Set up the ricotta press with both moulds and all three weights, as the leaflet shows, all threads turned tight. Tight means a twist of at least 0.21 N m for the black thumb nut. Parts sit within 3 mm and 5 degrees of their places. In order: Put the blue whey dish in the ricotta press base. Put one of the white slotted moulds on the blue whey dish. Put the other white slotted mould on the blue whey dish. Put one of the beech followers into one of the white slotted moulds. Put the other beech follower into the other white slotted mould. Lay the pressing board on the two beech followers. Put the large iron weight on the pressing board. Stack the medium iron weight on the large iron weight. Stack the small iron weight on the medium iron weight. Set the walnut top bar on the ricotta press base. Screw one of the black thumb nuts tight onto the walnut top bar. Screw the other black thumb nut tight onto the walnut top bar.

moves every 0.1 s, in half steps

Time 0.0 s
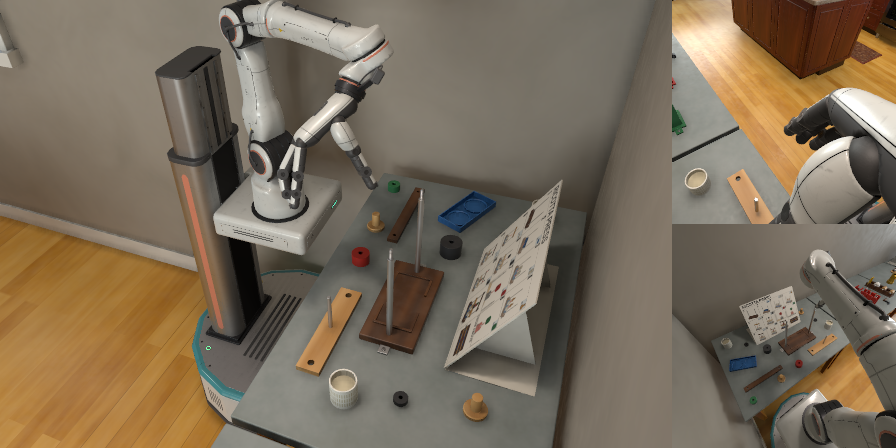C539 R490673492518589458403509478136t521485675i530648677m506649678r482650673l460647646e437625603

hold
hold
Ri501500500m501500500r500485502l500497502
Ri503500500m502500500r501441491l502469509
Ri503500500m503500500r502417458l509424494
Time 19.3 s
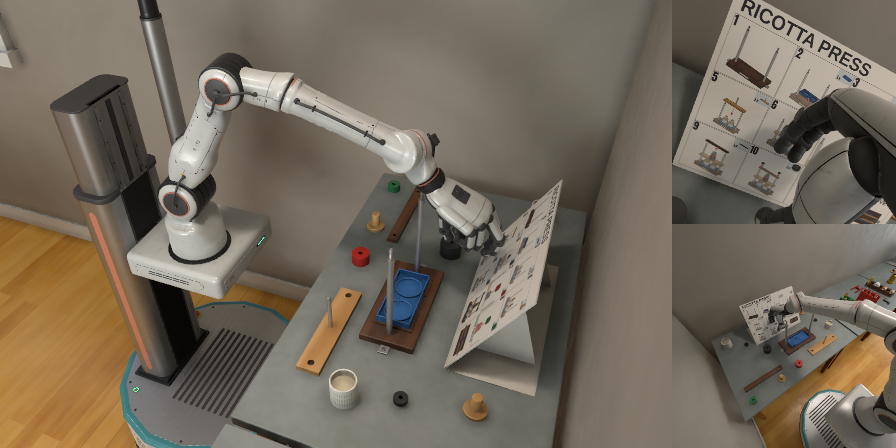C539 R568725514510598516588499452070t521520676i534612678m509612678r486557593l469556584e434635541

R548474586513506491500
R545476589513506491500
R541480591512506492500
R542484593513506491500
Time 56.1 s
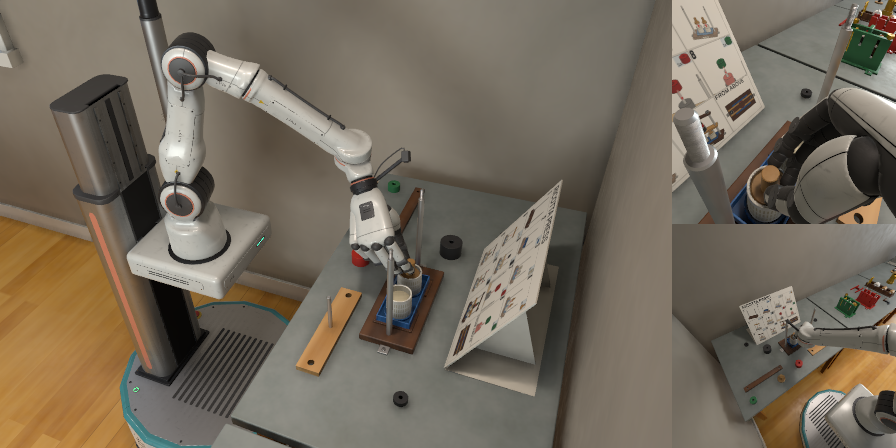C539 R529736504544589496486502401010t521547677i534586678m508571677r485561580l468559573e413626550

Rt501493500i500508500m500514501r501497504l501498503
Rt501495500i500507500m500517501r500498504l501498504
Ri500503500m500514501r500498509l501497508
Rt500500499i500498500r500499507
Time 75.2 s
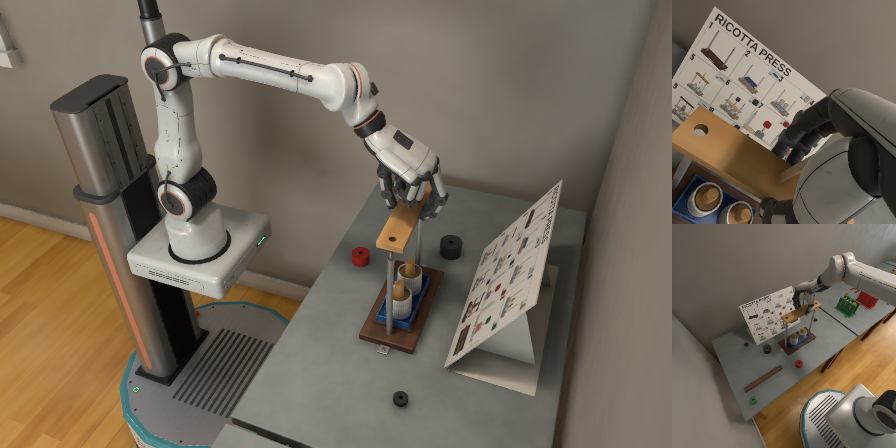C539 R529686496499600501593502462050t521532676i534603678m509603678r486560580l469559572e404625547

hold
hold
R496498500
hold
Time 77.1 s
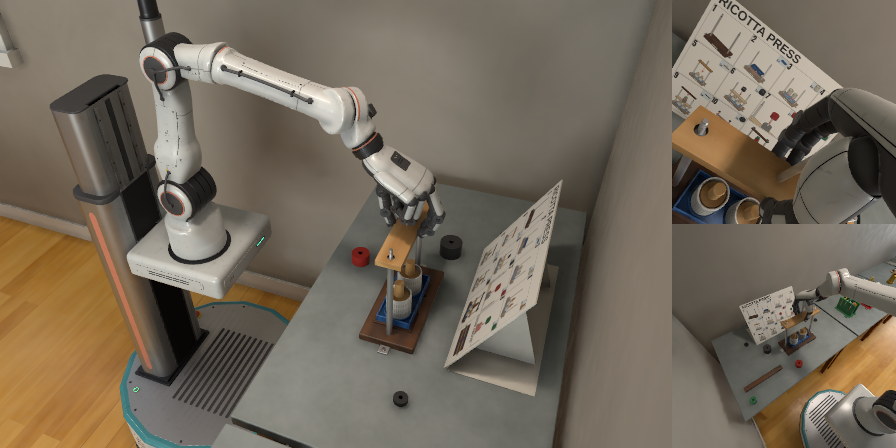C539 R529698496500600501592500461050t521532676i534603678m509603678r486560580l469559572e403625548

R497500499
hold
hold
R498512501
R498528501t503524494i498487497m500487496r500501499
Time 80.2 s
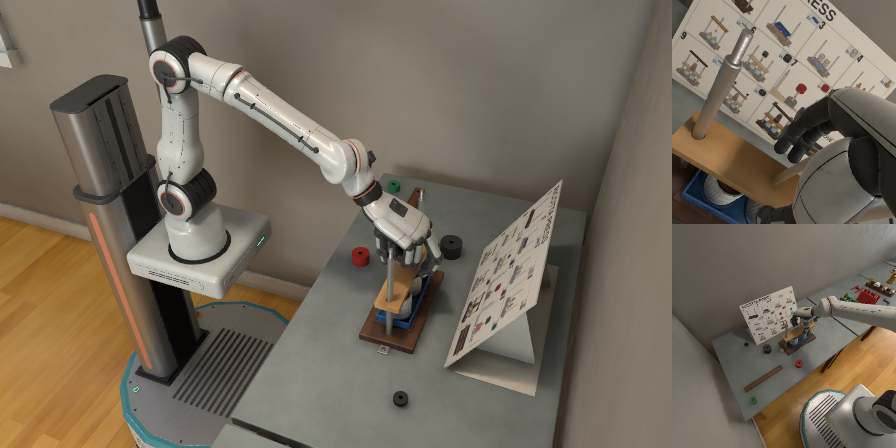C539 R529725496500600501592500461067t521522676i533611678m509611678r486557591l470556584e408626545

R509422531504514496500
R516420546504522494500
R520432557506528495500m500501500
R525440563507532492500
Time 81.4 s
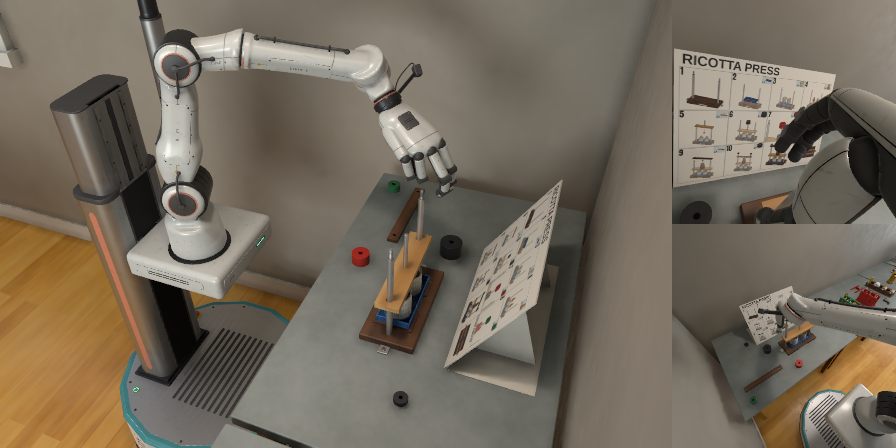C539 R547694532524597502546491412071t521521676i533613678m509613678r486557593l469556584e409625553

R524518544503532487500
R521534537504532487500
R521546532504534487500
R518556527504532487500
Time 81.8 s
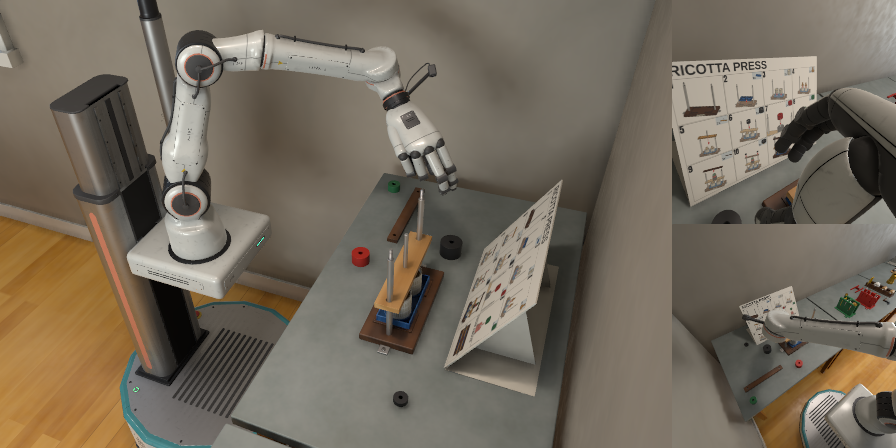C539 R552701541534594497520489403071t521521676i533613678m509613678r486557593l469556584e419628556

R516562523504532487500
R512568519504532487500
R510570515504532487500
R508576512505532484500
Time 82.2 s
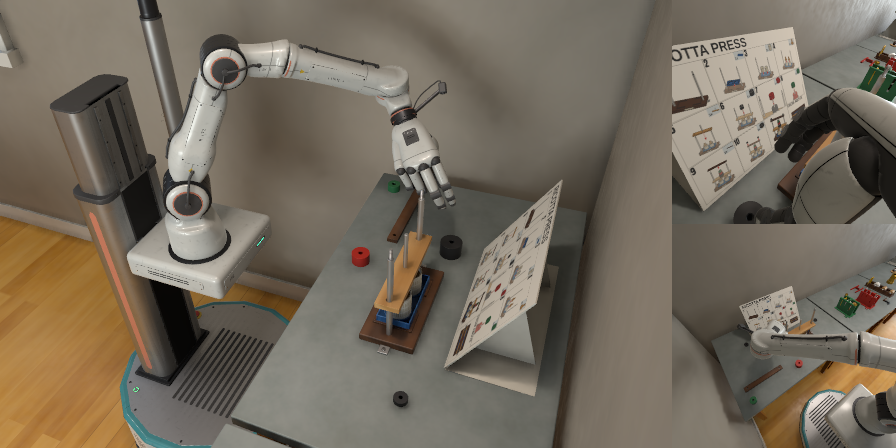C539 R556716545542590490494492401071t521521676i533613678m509613678r486557593l469556584e431632561

R507578510504532482500
R503584505505532484500
R503584501505530484500
R503580496504526487500
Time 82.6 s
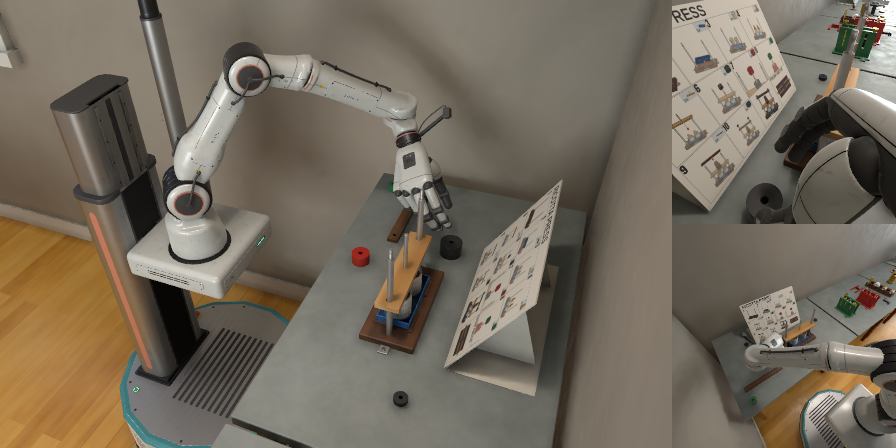C539 R558734546550585482469497405071t521521676i533613678m509613678r486557593l469556584e442639565

R501568493504518489500
R501548493502510495500
R502524495
R501508497
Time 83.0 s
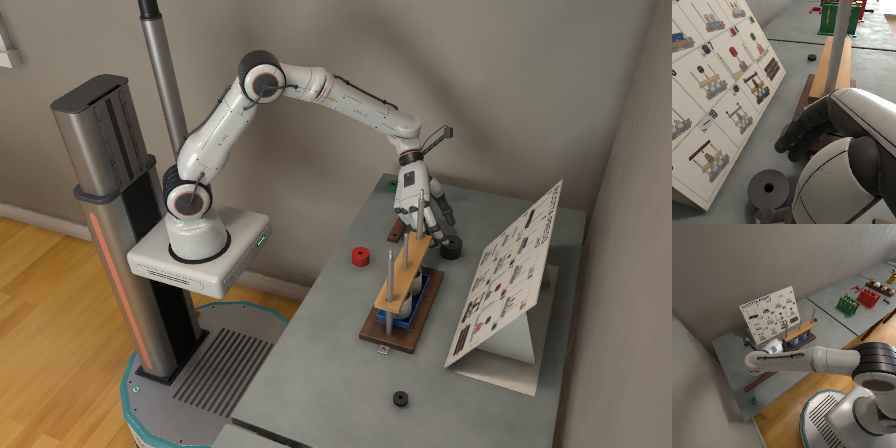C539 R560745545552582478460500408071t521521676i533613678m509613678r486557593l469556584e449644567

hold
hold
hold
R501512497
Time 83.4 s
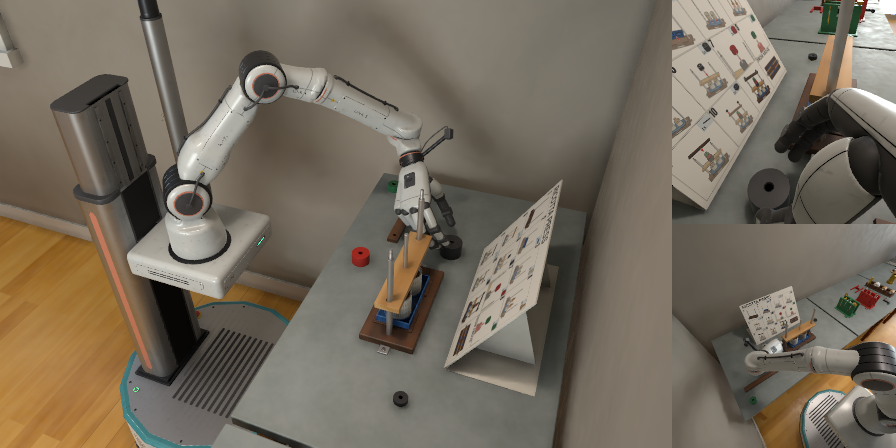C539 R560746545552583478461500408071t521521676i533613678m509613678r486557593l469556584e449644567

R507526496t500503500i500497500m500497500
R509534496t500505500i500495500m500495500
R509532496
R506526495t500505500i500498500
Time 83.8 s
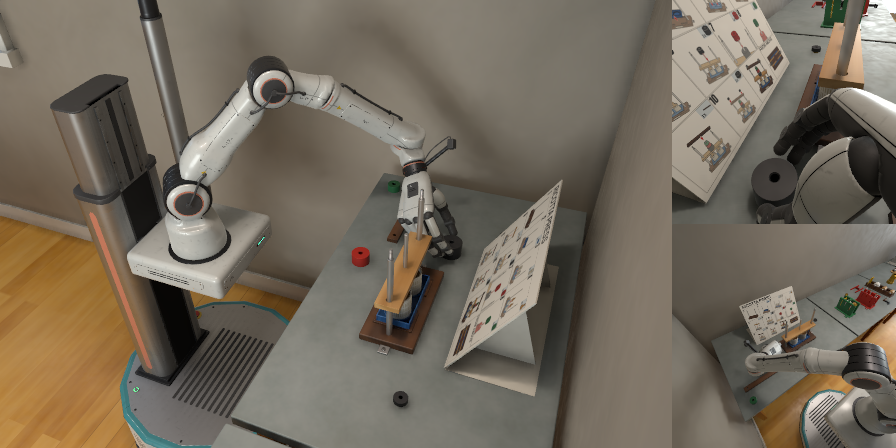C539 R562753544552583478461500408062t521524676i533609678m509608678r486557593l469556584e453648567

R503518496t500501500i500499500
R499508498t500504500i500498500m500497500
Rt500499500i500499500m501500500
R497498499m500501500
Rt500504500i500496500m500495500
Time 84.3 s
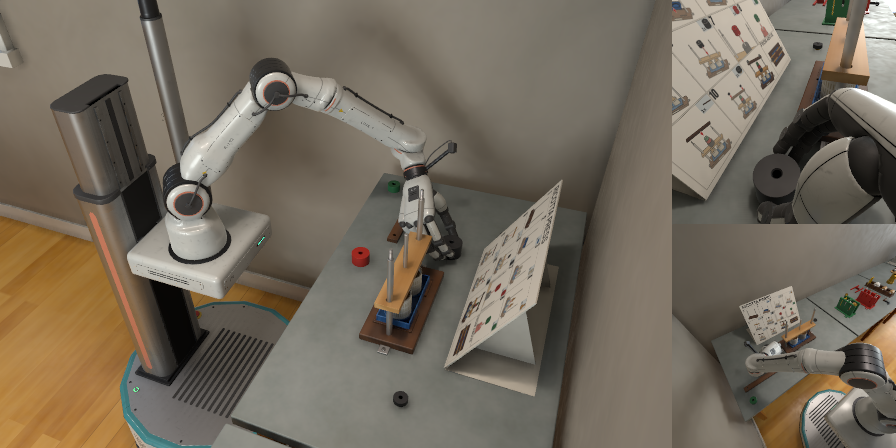C539 R563755544552583478461500408059t521526676i533607678m509607678r486557593l469556584e454649567

Rt500511500i500490500m500489500
Rt500511500i500489500m500488500
Rt500501500i500501500m500500499
Rt501511498i499498499m500497498r500500498l501500499
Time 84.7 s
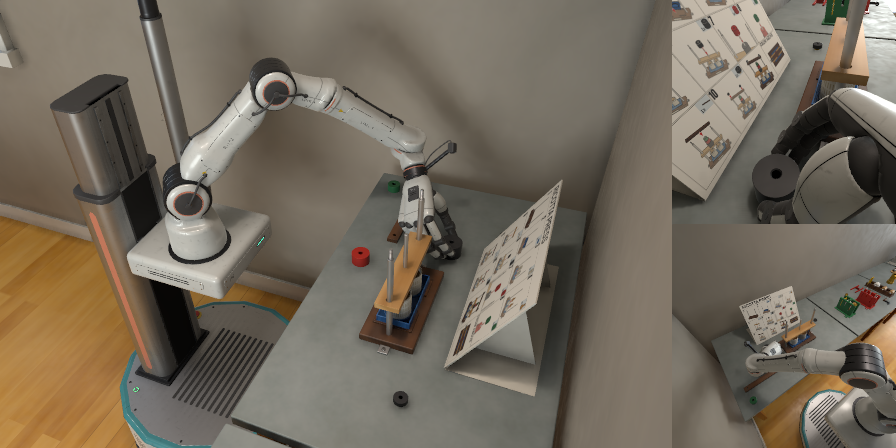C539 R562755543552583478461500408052t521528677i534602679m509601679r486557593l469556584e454649567

Rt502521495i499493498m499492496r500500496l501501496
Rt502527493i499488497m499488496r500500496
Rr500500496l501501496
Rt502527494i499487498m500486497r500500496l501501497
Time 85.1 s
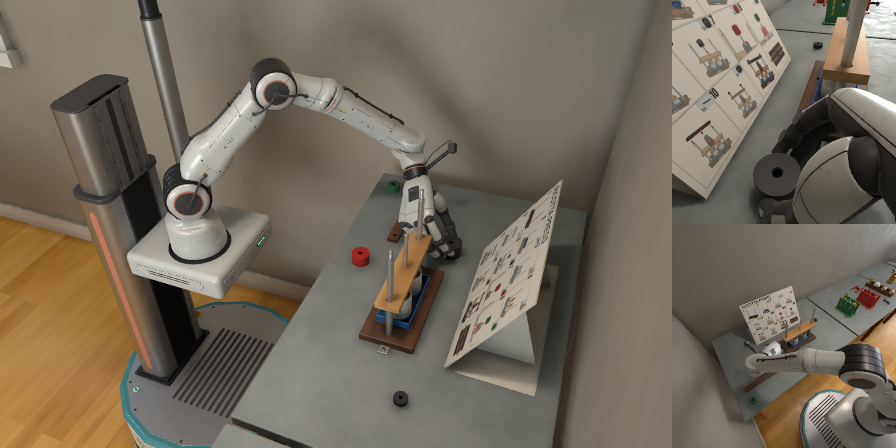C539 R563755544552583478461500408050t522531676i534602678m509602677r486557589l470556581e454650568

Rr500501496l501501497
Rr500501496l500501497
Rm499487496r500501496l500501497
hold
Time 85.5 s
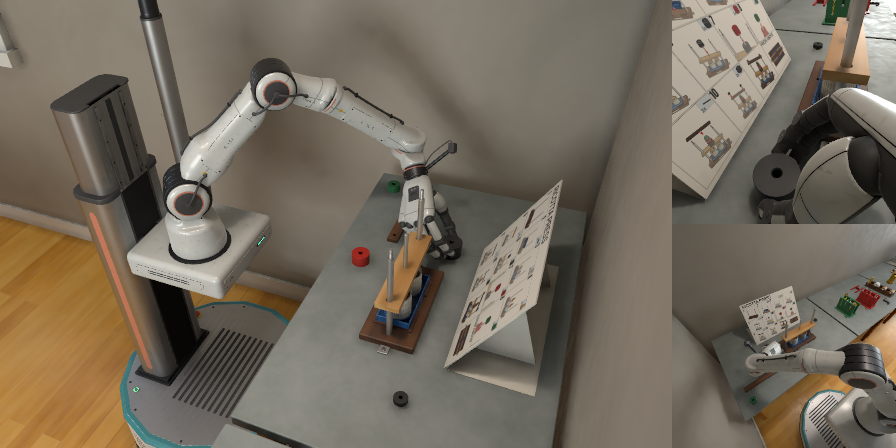C539 R563755544552583478461500408049t521530677i534601678m509601678r486558584l470558576e454650568

R497488499r499501497l500501497
R497470499
R501442497501500497500r499502498l500501498
R505414497
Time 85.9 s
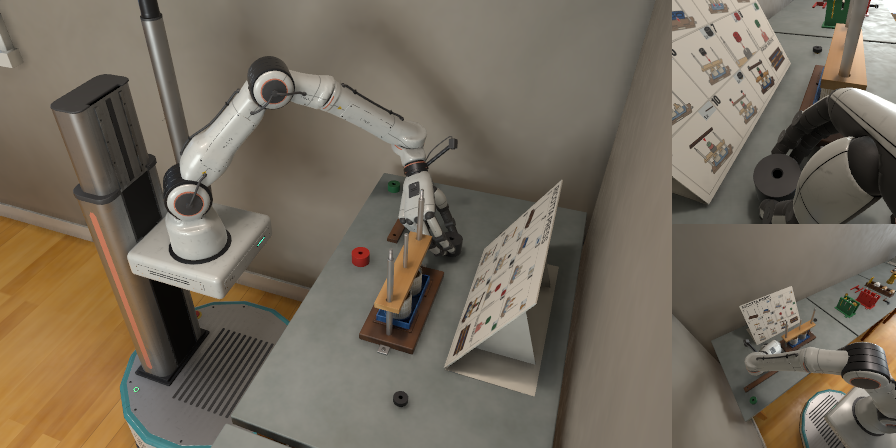C539 R563752543552583478461500408049t520530677i534601678m508601678r486559581l469559573e452647567

R506394495499500498500
R508388489r500502499
R509386482499502498500
R509392478498504496500
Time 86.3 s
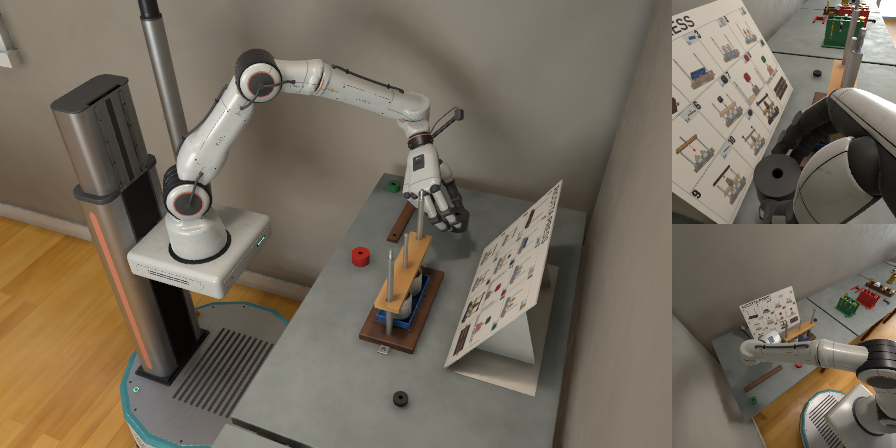C539 R565728541552582478461500408049t520530677i534601678m508601678r486561580l469560573e446642564

R506394472
R503394470496502497500
R495394464497504499500
R486400460499506498500
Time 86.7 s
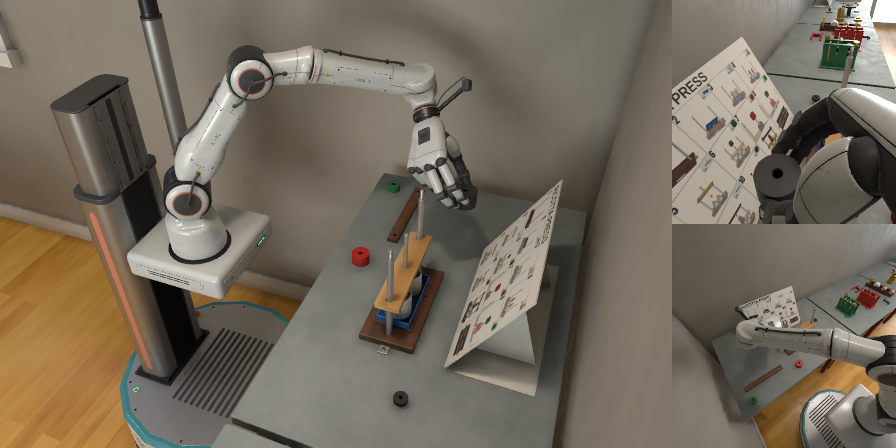C539 R566705534552582476458499409049t520530677i534601678m508601678r486561580l469560572e442639562

R473410451499508498500
R457420441499510498500
R444438434499510498500
R435460425500512500500
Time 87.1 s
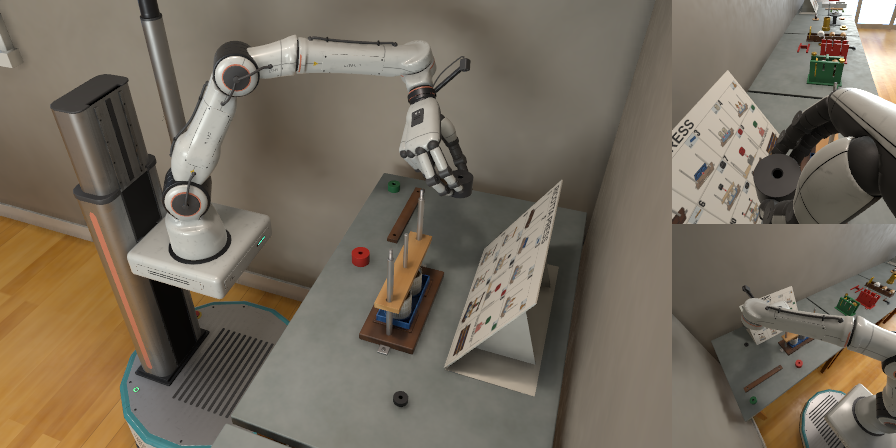C539 R558689522551582473453500412049t520530677i534601678m508601678r486561580l469560572e435634557

R428480424501514502500t505527494m500487496
R423494427501514502500
R418502436499512503500
R414510440500514504500
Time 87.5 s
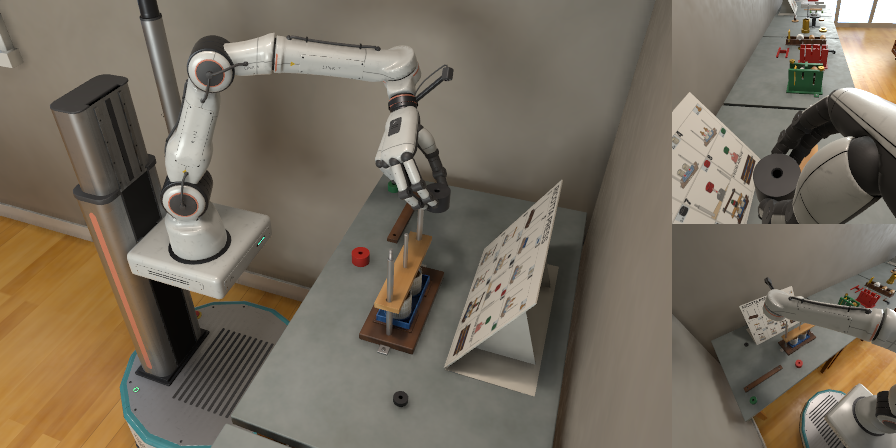C539 R542688506548582469445500416049t522530677i534601678m508601678r486561580l469560572e423629553

R418518447502512504500
R432526458501510502500
R456526475499508503500
R477524489
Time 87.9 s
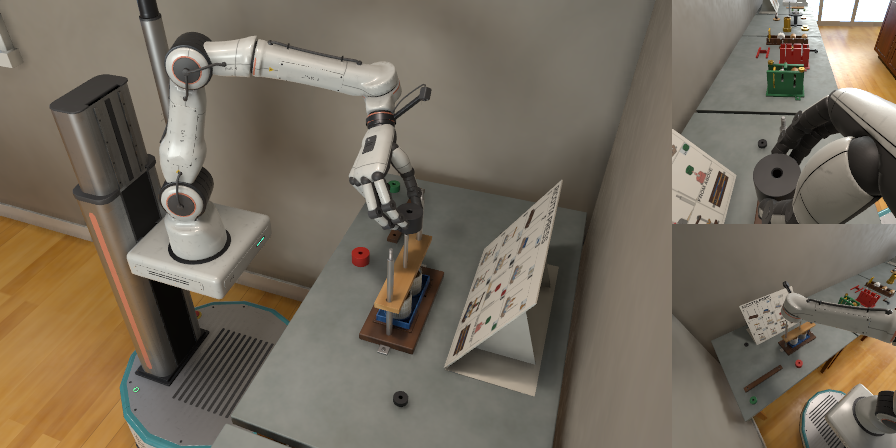C539 R528693497545583467440501420049t522530677i534602678m508601678r486561580l469560572e414626551

R493512499
R498502501
hold
hold
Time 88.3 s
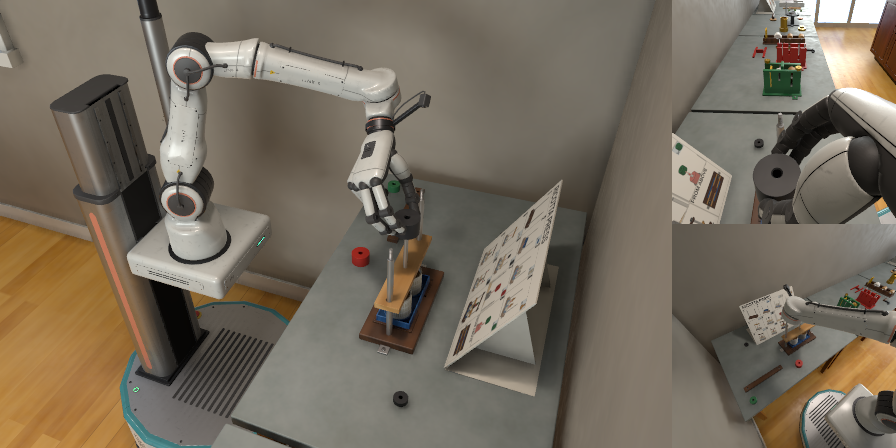C539 R527696496543584466439500421049t522530677i534602678m508601678r486561580l469560572e415627551

hold
R496502502498500496500
R495510503497500495500t503527494i498487497
R494514501
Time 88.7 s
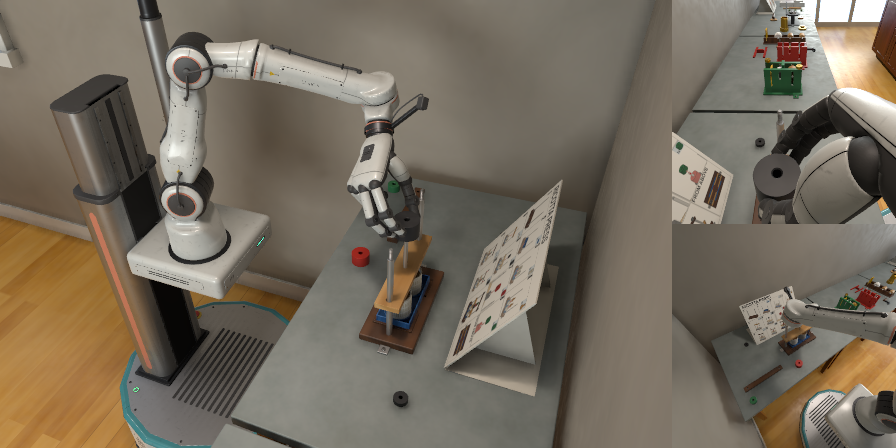C539 R527698496545582465439500421049t522530677i533602678m508601678r486561580l469560572e414626551

R496510500
R496504500
hold
hold
hold
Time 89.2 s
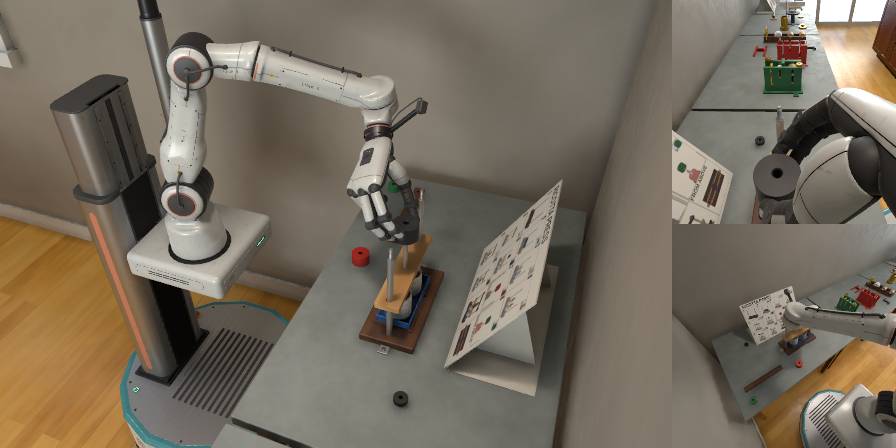C539 R527700496545582465439500421049t521530677i533602678m508601678r486561580l469560572e415626551

R497508499
R497524499499500498500
R496542500
R496550502
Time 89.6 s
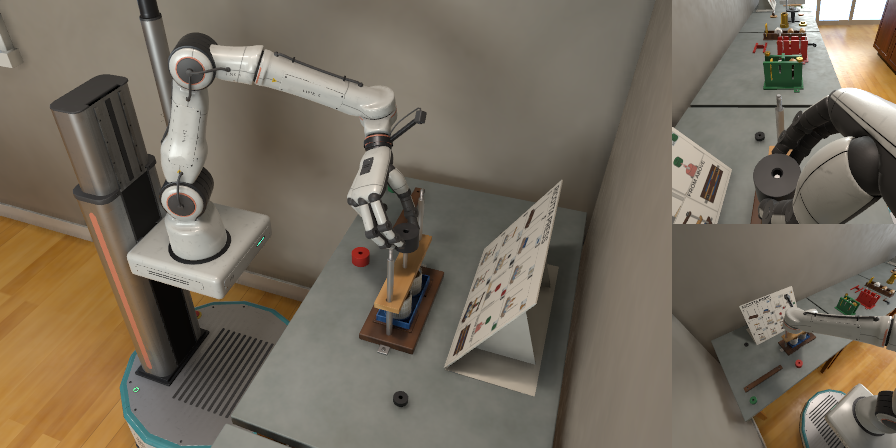C539 R527707496545582465439500421049t521530677i533602678m508601678r486561580l469560572e416627551

R496556502t502524494i499488497m500489496
R496554500501500497500t502523495i499489497
R496544500t503522496m500490497
R496536500i499490498
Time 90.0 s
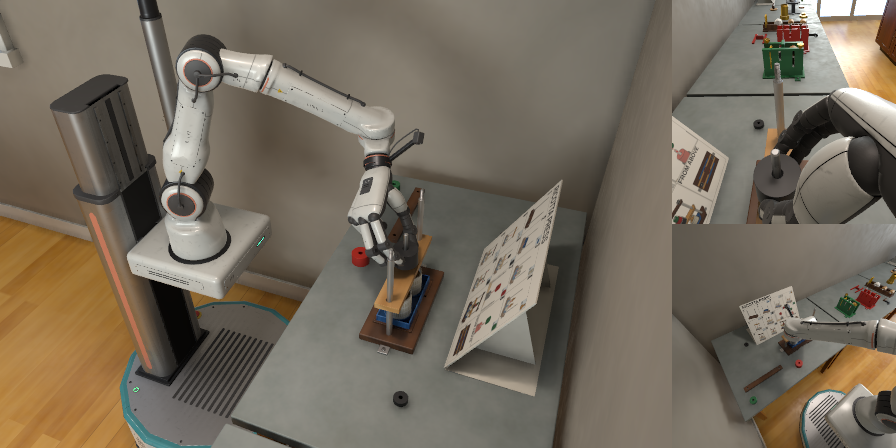C539 R527720496546581465439501421050t521530677i533601678m508601678r486561580l469560572e420628551

R496524502m500489497
R496516500t502517497i499492499m500492498
R496506500t501506499i500497499m500497499
R496500500t500499500i500500499m500501500
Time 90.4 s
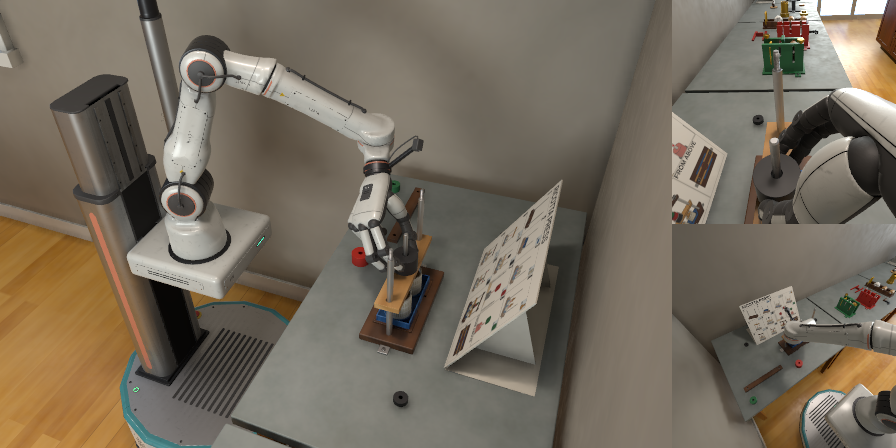C539 R527723496547581465439501421051t521529677i534602678m509602678r486561580l469560572e422628551

Rt500499500i500501500
Rt500499500i500502500m500502500
Rt500498500i500502500m500502500
Rt500498500i500502500m500503500
Rm500502500
Rr500499502l500499502
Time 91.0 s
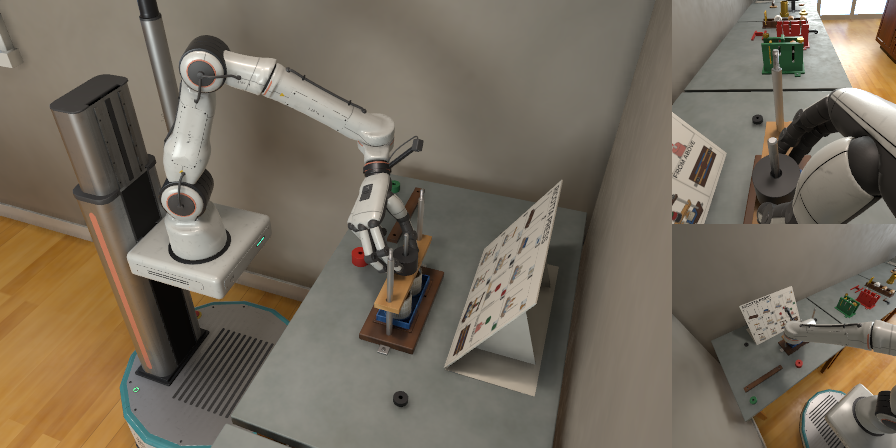C539 R527723496546581465439501421058t521526677i534605678m509606678r486561580l469560572e422628551

Rr500500505l500500504
Rt500501500r500499506l500498505
Rr500499504l501497508
Rr500496506
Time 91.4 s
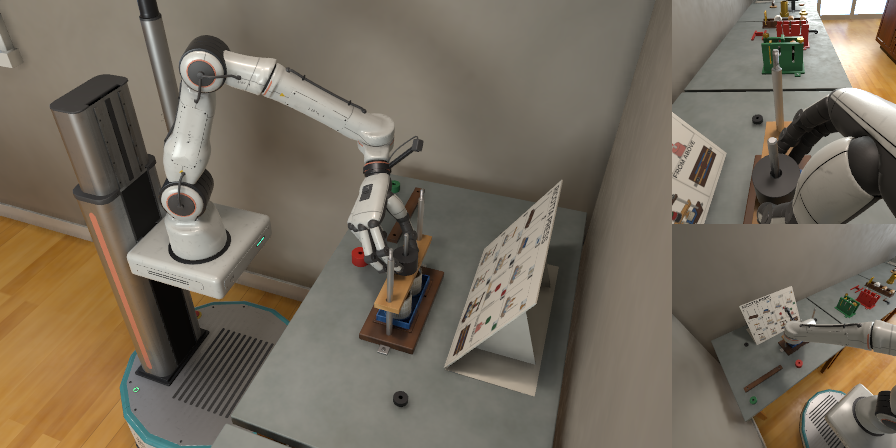C539 R527723496546581465439501421057t521526677i534605678m509606678r486560586l469557579e422628551

R497496499t500498500i500503500m500503500r500497505l500500502
R495480503t500494500i500507500m500507500r500498505l501500503
R488464508r500500503
R477452525i500504500r500500503l501500502
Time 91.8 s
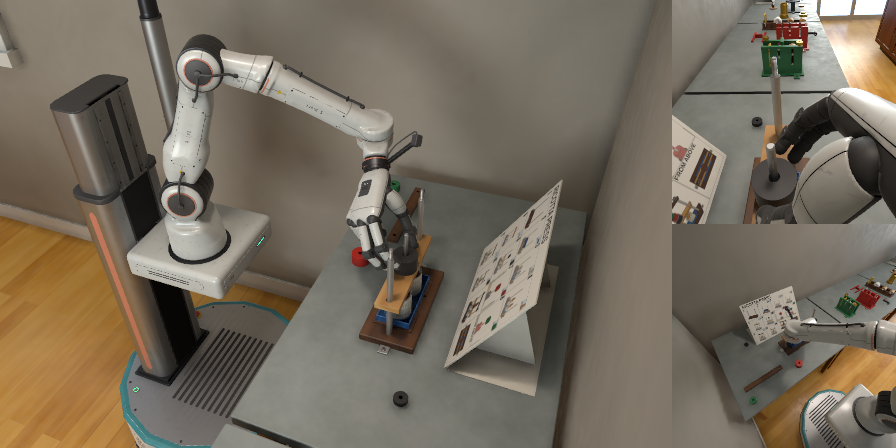C539 R526719497546581465439501421068t521522677i534611678m509612678r486557592l470556584e419628551

R465452542501502502500t501503500i500497500m500496500l500499501
R457486562501504502500t501506499i500498500m500498499
R453528575503504501500t501513499i499495500m500495499r500501497l500500498
R452552582504506503500t500501500i500499500m500499500r500501500l501500500
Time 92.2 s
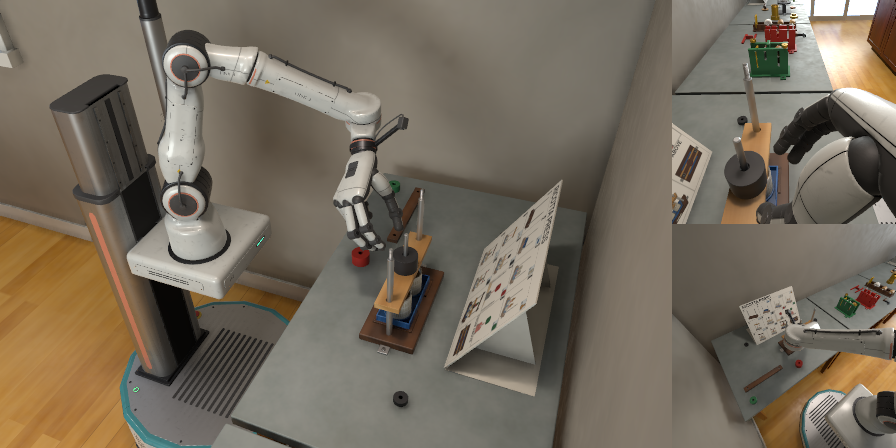C539 R519715508545582465437501422062t522526676i534610678m509610678r486557594l469555585e412626553

R454558581t500505500i500496500m500496500r500500499l501500499
R456560578502504504500t499495500i501500500m500500501r500500502l501500501
R454562577504506503500l500500501
R455564576504504503500i500501500
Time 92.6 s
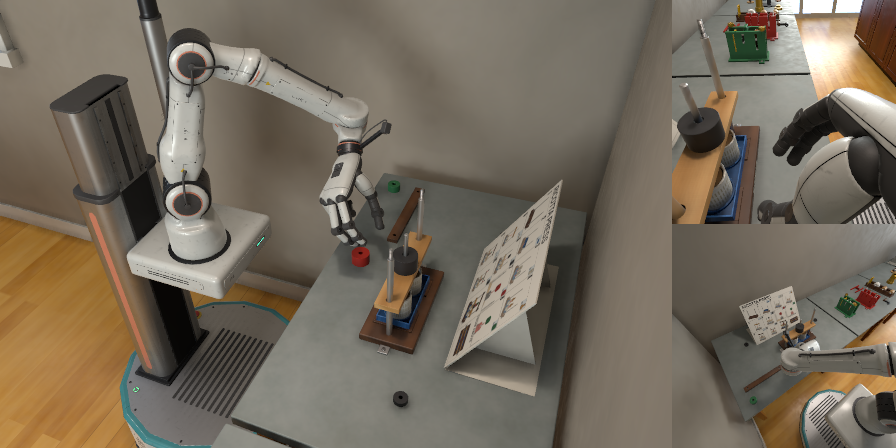C539 R509728525543583463434501425057t521528676i534607678m509607678r486557593l470556584e413626557

R455568572504504504500
R467566555
R479564538504502503500
R490548516
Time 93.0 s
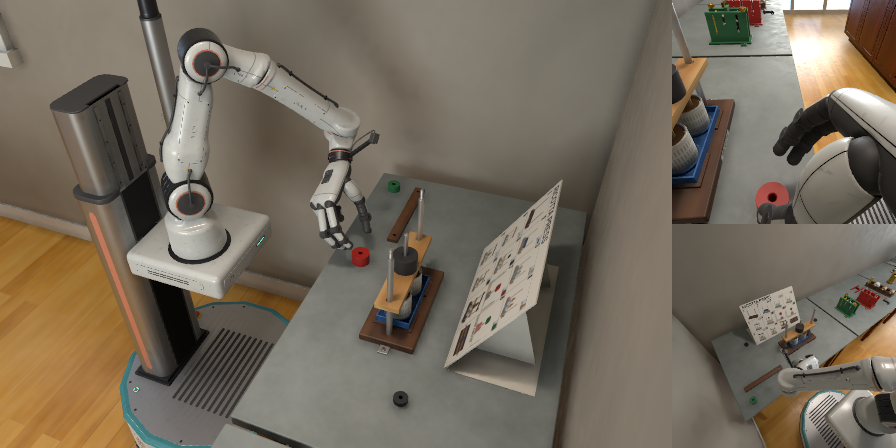C539 R500744540540584463432500427060t521526676i534607678m509608678r486557594l470555585e419628562

R497530504
R500512496
hold
hold
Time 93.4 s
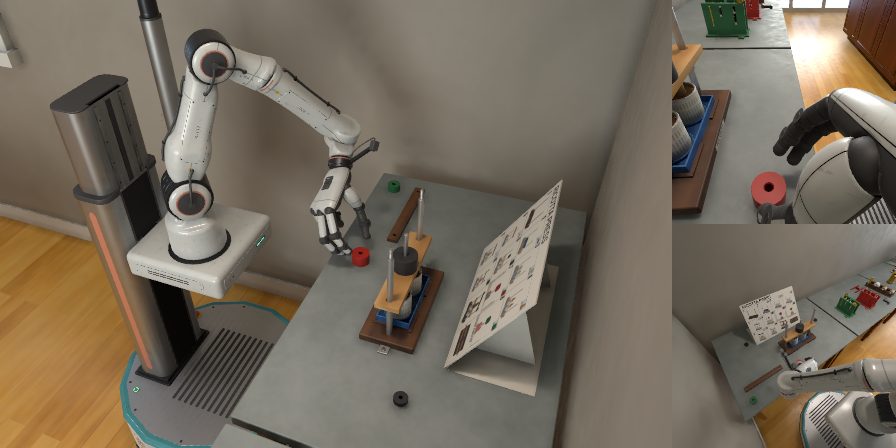C539 R500748540540584463432500427060t521526676i534607678m509608678r486557594l470555585e422629563

hold
R501512497
R506524495t500503500i500498500m500497499
R507532492t500505500i500495500m500495499
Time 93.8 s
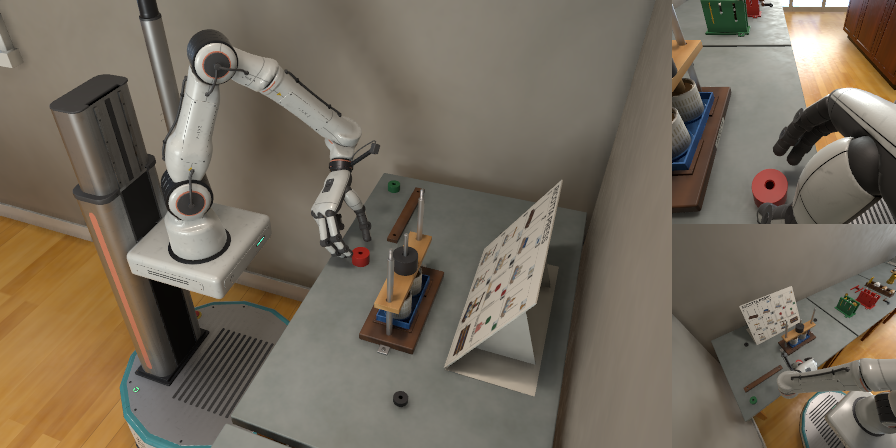C539 R501751540540584464432500427060t521526676i534607678m509607678r486557594l470555585e424630563

R505532493500500500500t501500500i500500501m500499500
R504528494t501506500i500498500m500497500r500500499l500500499
R502518495t500501500i500498500m500499500r500499500l501500500
R500508496t500505499i500496499m500498499r500500499l501500499
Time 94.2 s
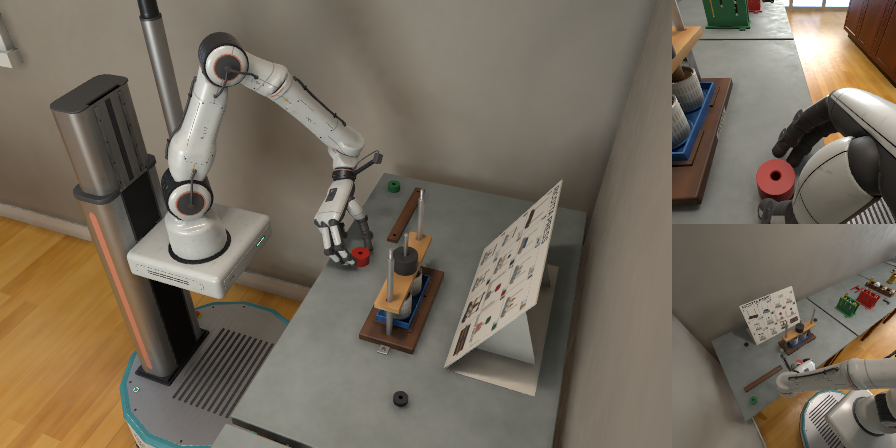C539 R502757538539584463432500427051t522531676i534604678m509603678r486557593l470555584e429632564

Rt500510498i499493499m500494499r500500496l501501497
Rt500501500i500497500m500499501r500500501l500500501
Rt500496501i500494501m500494501l500500501
Ri500502500m500490501
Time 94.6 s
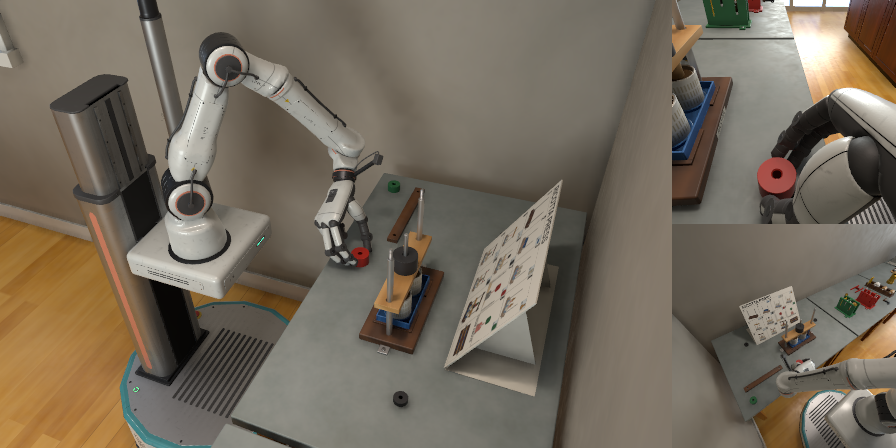C539 R502757538539584463432500427045t521533676i534599678m509599677r486557594l470556584e429632564

Ri500502500m500489501
Rt500509499i500495499m500499499r500500498l500500499
Rt501520496i499489498m500497497r500500496l500500496
R500502500t502528494i499486497m499494495r500500496l501500496
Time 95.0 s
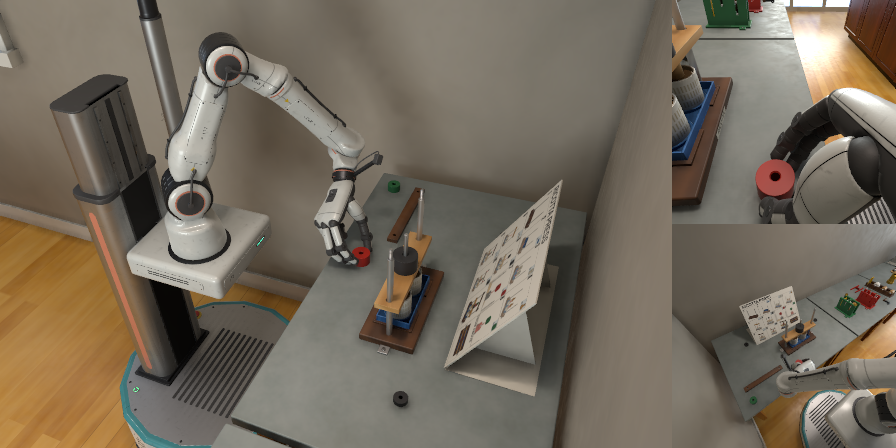C539 R502757538539584463432500427040t521534676i534596678m509595677r486557592l470556583e429632564

Rt502523494m499491496r500500496l501501496
Rt502524494i498486497m499488496r500500496l501501496
Rr500500496
Rr499501496l500501497
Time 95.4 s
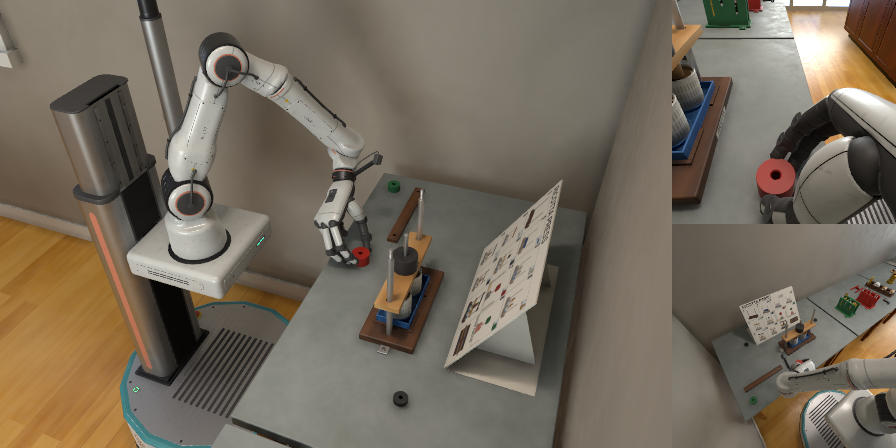C539 R502757538540584463432500427038t521535676i534596678m508594677r487557587l470557578e429632564

R499498498m500490497r499501496l500501497
R499484498
R500466496t502521495i499488497m500492497r500501496l500501497
R503440487500496500500t502523494i499487496m500490496
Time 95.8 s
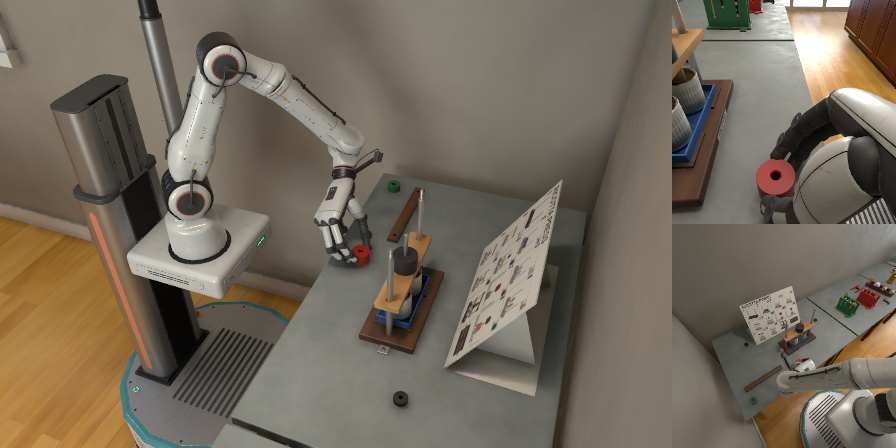C539 R502754538539584464432500427038t521535676i534596678m508594677r486558582l469558574e427631564

R506420477500492500500t502524494i498486496r500502498l500501498
R512412465500490500500r500502499l500501499
R516412456499486498500r499502499
R520416450499484498500
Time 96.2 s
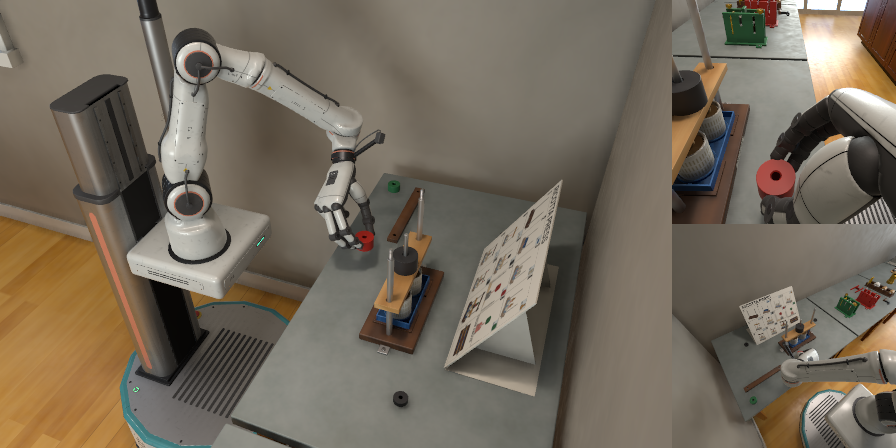C539 R505738533541585467437501422038t520535676i533595678m509594677r486560580l469559572e413626557

R521414444499484498500
R522418446497484499500
R523416444497484499500
R524416445496484497500
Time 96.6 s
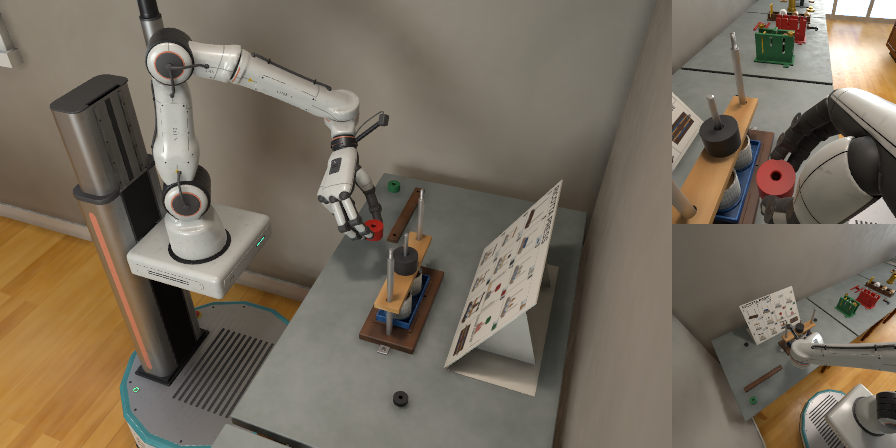C539 R511719520546585474449501414038t520535676i533595678m509594677r485560580l469560572e401624553

R527416446496484497500
R527418446497484499500
R530420444497486499500
R536430442496486497500
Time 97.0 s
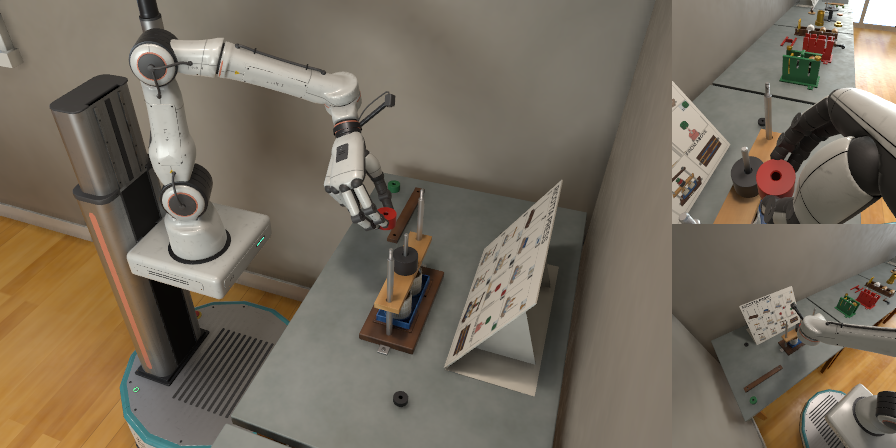C539 R516703510548585479459501409038t520535676i533595678m509594677r485560580l469560572e395624552

R540442437496486497500t504525494m500491497r500501499
R537474444497488499500
R531500455499492498500
R518516478499496498500
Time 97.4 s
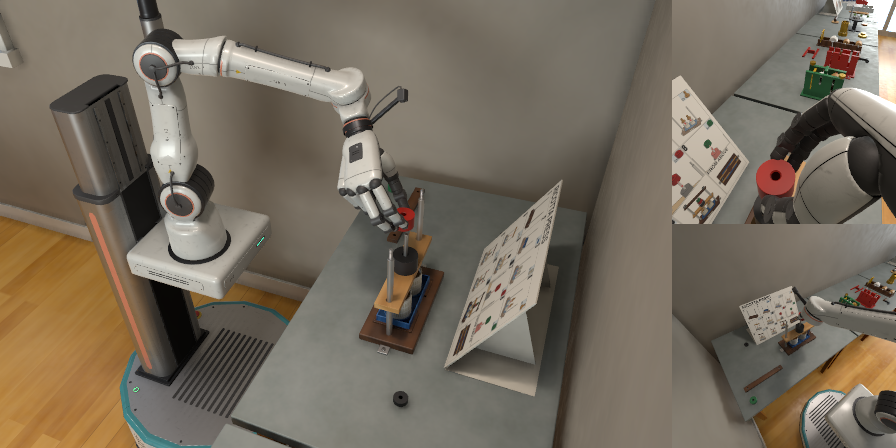C539 R526695496550585484469500405038t521535676i533596678m509594677r486561579l469560572e399624552

R504514496
R496510502
hold
R498498501
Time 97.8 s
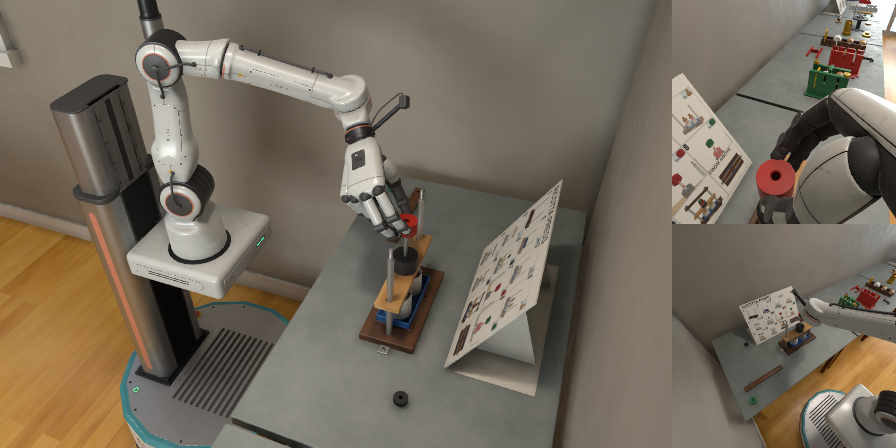C539 R526697496551585484470500405038t521535676i533596678m509594677r486561579l469560572e400624551

hold
R498498501
R497506499
R497514499
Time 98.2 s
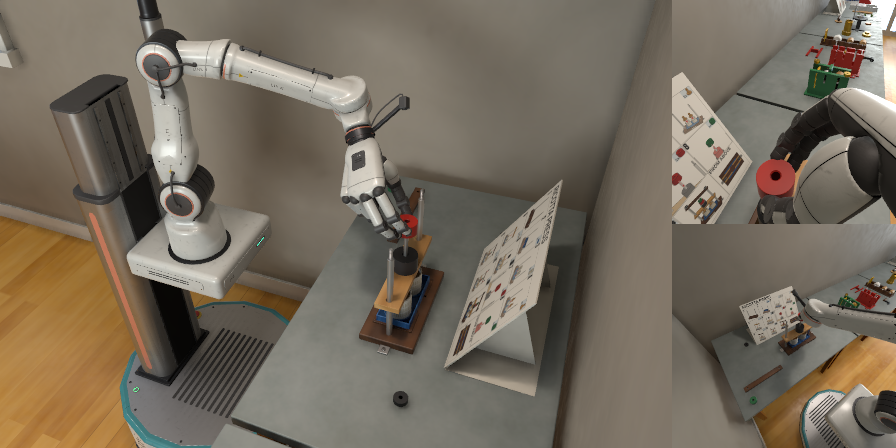C539 R526698496551585484470500405038t521535676i533596678m509594677r486561579l469560572e400624551

R496516497
R497510499
R497504499
hold
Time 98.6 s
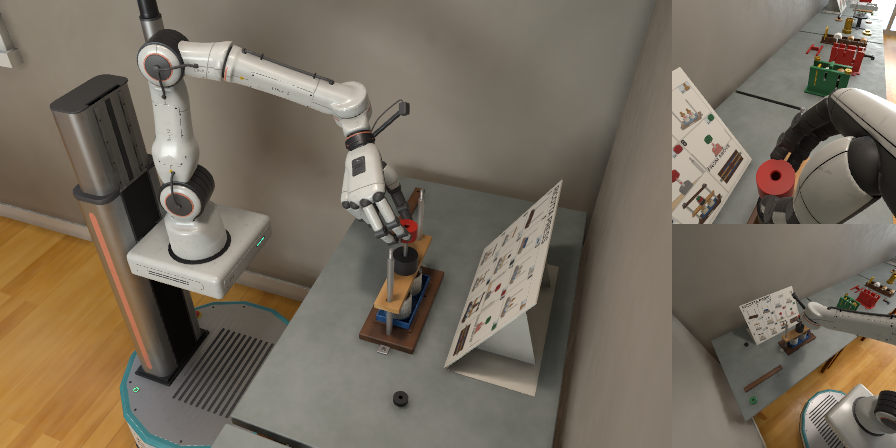C539 R526701495551585484470500405038t521535676i533596678m509594677r486561579l469560572e401624551

hold
hold
R497514499499500498500t503523494m500493498
R498534501t503521495i499487497
R496550502t503520495i499488497m500494498
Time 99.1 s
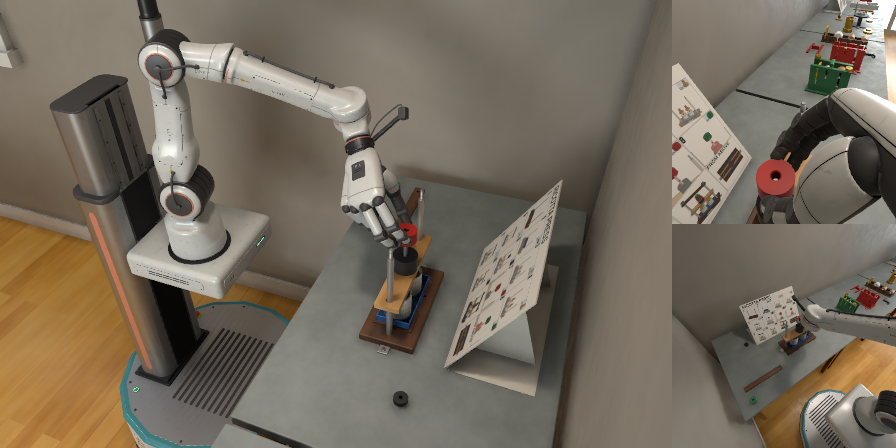C539 R526705495551584483469500405039t521535676i534596678m509594677r486561579l469560572e401624551

R496550500t503519496
R497540499t502518496m500494499
R497524499t502513497i499491498m500496499
R498508501t501505499i500497499m500499499
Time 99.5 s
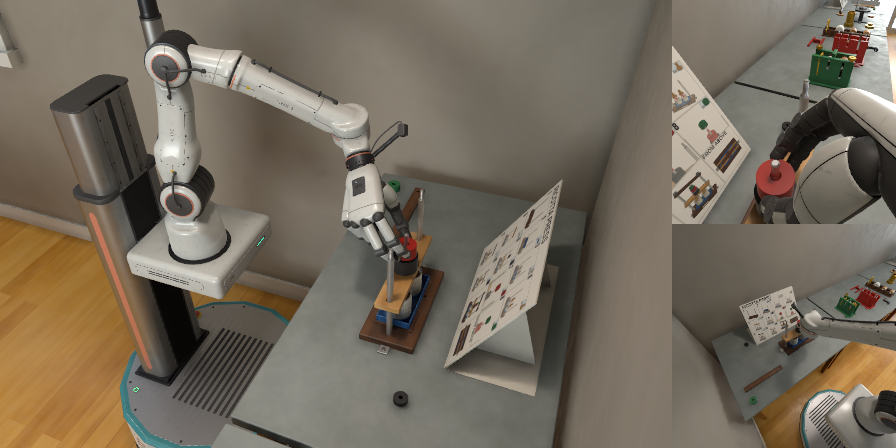C539 R527714495551584483470499405039t521535676i534596678m509595678r486561579l469560572e404625551

Rt500499500i500501500m500500499
Rt500499500i500501500m500501500
Rt500498500i500502500m500502500
Rt500498500i500502500m500503500
R497500499t500497500i500503500m500503500
